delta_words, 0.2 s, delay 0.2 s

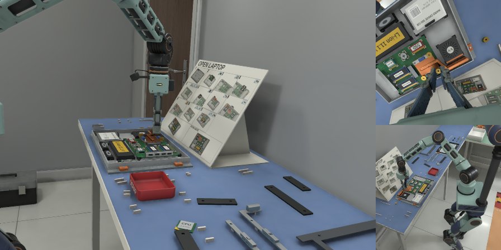R -88 281 1112, 1 100 0, -14 0 99, 14. Base. Camera 329, 2 23 97, 100 -7 0

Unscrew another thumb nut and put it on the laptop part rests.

R left 1 near 1 ccw 24 close 14 B500500500
